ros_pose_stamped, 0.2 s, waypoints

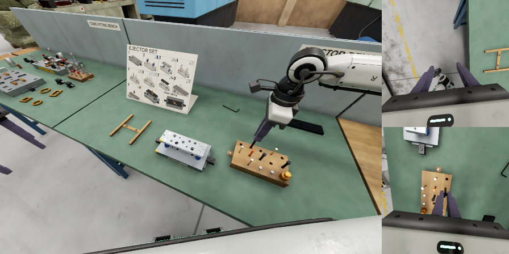R 403 -294 115, 1 0 -100, 86 -51 1, 11. L 376 441 171, 0 0 -100, 87 -50 0, 72. Base. Head -7 49. Camera 147 -9 495, 65 -8 -75, -12 -99 0
right_pose: {position: {x: 0.4028, y: -0.2937, z: 0.1147}, orientation: {x: 0.868, y: 0.496, z: 0.002, w: 0.002}}
right_gripper: {position: 0.0112}
left_pose: {position: {x: 0.3763, y: 0.4409, z: 0.1711}, orientation: {x: 0.866, y: 0.500, z: 0.001, w: 0.000}}
left_gripper: {position: 0.0719}
base: {forward: 0.0000, left: 0.0000, turn_left: 0.000}
head: {pan: -0.119, tilt: 0.851}

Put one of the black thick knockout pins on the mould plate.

right_pose: {position: {x: 0.4032, y: -0.2897, z: 0.1457}, orientation: {x: 0.868, y: 0.496, z: 0.002, w: 0.002}}
right_gripper: {position: 0.0000}
left_pose: {position: {x: 0.3766, y: 0.4410, z: 0.1710}, orientation: {x: 0.866, y: 0.500, z: 0.001, w: 0.000}}
base: {forward: -0.0002, left: 0.0001, turn_left: 0.000}
